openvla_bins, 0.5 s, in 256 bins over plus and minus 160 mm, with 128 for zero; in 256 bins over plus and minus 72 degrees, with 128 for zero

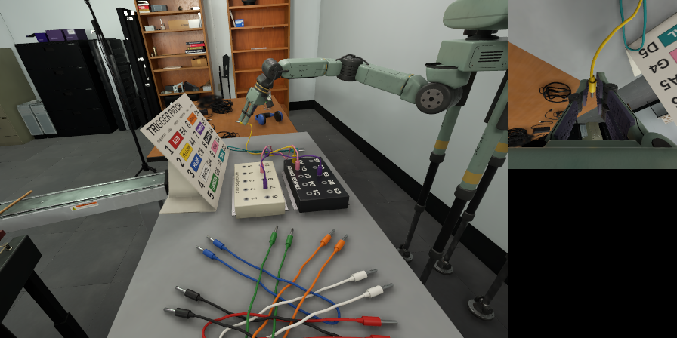R -40 -228 1090, -46 74 49, -55 19 -81, 13. Base. Camera 447, -6 -87 -49

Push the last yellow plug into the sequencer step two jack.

128 128 128 128 128 128 0 79 113 128
